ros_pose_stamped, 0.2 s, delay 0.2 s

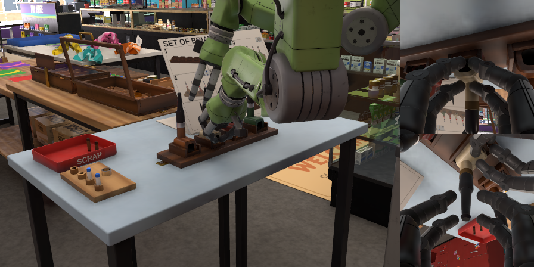R 501 14 145, 25 24 -94, -71 71 -1, 25, tips 18 -21 147, 18 20 146, -18 20 146, -18 -20 146. L 448 9 56, 61 -23 -76, 35 94 0, 2, tips 18 8 145, 18 -10 146, -18 -10 146, -18 11 146. Base. Camera -317 713 401, 72 -61 -32, -66 -75 -3
right_pose: {position: {x: 0.5010, y: 0.0138, z: 0.1446}, orientation: {x: -0.379, y: 0.909, z: 0.065, w: 0.164}}
right_gripper: {position: 0.0247}
right_thumb: {thumb_x: 0.0183, thumb_y: -0.0207, thumb_z: 0.1469}
right_index: {index_x: 0.0184, index_y: 0.0201, index_z: 0.1464}
right_middle: {middle_x: -0.0184, middle_y: 0.0203, middle_z: 0.1463}
right_ring: {ring_x: -0.0184, ring_y: -0.0200, ring_z: 0.1461}
left_pose: {position: {x: 0.4481, y: 0.0086, z: 0.0559}, orientation: {x: 0.166, y: 0.923, z: -0.063, w: 0.342}}
left_gripper: {position: 0.0017}
left_thumb: {thumb_x: 0.0185, thumb_y: 0.0080, thumb_z: 0.1453}
left_index: {index_x: 0.0184, index_y: -0.0097, index_z: 0.1462}
left_middle: {middle_x: -0.0184, middle_y: -0.0095, middle_z: 0.1464}
left_ring: {ring_x: -0.0184, ring_y: 0.0109, ring_z: 0.1464}
base: {forward: 0.0000, left: 0.0000, turn_left: 0.000}

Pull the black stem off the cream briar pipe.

right_pose: {position: {x: 0.5017, y: 0.0124, z: 0.1434}, orientation: {x: -0.374, y: 0.910, z: 0.068, w: 0.163}}
right_gripper: {position: 0.0132}
right_thumb: {thumb_x: 0.0183, thumb_y: -0.0137, thumb_z: 0.1468}
right_index: {index_x: 0.0184, index_y: 0.0151, index_z: 0.1464}
right_middle: {middle_x: -0.0184, middle_y: 0.0163, middle_z: 0.1463}
right_ring: {ring_x: -0.0184, ring_y: -0.0160, ring_z: 0.1461}
left_pose: {position: {x: 0.4482, y: 0.0096, z: 0.0495}, orientation: {x: 0.167, y: 0.925, z: -0.062, w: 0.336}}
left_gripper: {position: 0.0137}
left_thumb: {thumb_x: 0.0185, thumb_y: 0.0202, thumb_z: 0.1494}
left_index: {index_x: 0.0184, index_y: -0.0101, index_z: 0.1463}
left_middle: {middle_x: -0.0184, middle_y: -0.0133, middle_z: 0.1475}
left_ring: {ring_x: -0.0184, ring_y: 0.0101, ring_z: 0.1475}
base: {forward: 0.0001, left: 0.0000, turn_left: 0.000}
